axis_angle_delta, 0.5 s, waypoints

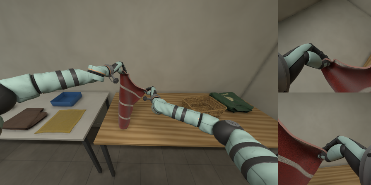R 692 -51 387, 72 57 -40, 68 -48 55, 0, tips 16 30 105, 18 42 105, 4 37 103. L 670 90 537, 65 -36 -67, -59 31 -74, 0, tips 12 -32 104, 18 -39 105, 4 -40 106. Base. Head 0 30. Camera 96 0 732, 85 0 -52, 0 -100 0

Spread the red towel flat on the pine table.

right position: 0.8 -3.2 2.3; rotation: -0.92 -0.36 0.13 14.8; thumb: 0.2 3.7 -2.1; index: -0.4 -2.5 -1.5; middle: 0.0 -0.8 -0.6
left position: 1.5 0.1 -1.8; rotation: -0.23 -0.59 -0.77 4.3; thumb: 0.6 -3.6 -2.1; index: -0.5 2.4 -1.5; middle: 0.1 1.3 -0.9
base: 0.0 0.0 0.0
head: 0.0 0.1
